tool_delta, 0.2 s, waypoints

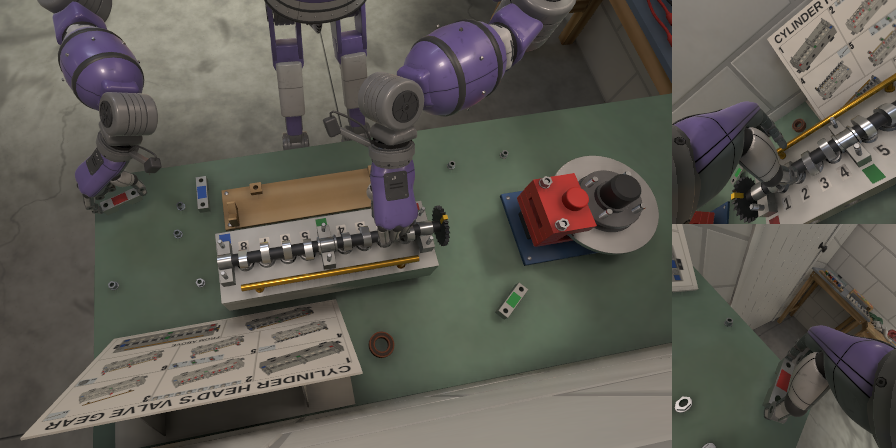R -401 806 360, 0 100 0, -88 0 -47, 47, tips 16 5 125, 15 88 126, 6 45 63, -10 42 56. L 91 693 267, 0 100 -1, -18 1 98, 18, tips 15 -23 124, 15 -70 125, 6 -43 74, -10 -40 66. Base. Camera 868, 2 93 36, 100 -3 0

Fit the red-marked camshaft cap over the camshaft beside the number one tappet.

R500500500500500500485t501517499i501483499m500500500r500499500 L500500500500500500499t500500500i500500500m500500499r500500500 B502499500
